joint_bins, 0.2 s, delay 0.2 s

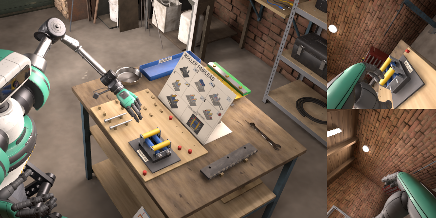R joints 24 36 62 140 80 -83 88, 317 -368 575, 64 76 12, 75 -65 11, 96, tips 15 -12 123, 21 106 124, 4 106 125, -13 107 122, -28 104 102. L joints 5 112 -40 109 37 26 27, 446 410 139, 50 -4 -87, -58 73 -36, 53, tips 15 -15 125, 24 -83 126, 6 -83 125, -10 -40 66, -22 -39 60. Torso joints 300. Base. Camera 645 -966 1417, -4 75 -66, 99 12 8

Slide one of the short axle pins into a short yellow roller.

128 128 128 128 128 128 128 255 128 128 128 128 128 128 128 128 128 128 128 128 128 128 128 122 122 112 107 126 173 136 91 128 131 128 128 126 128 128 125 128 128 128 128 128 128 128 128 128 128 128
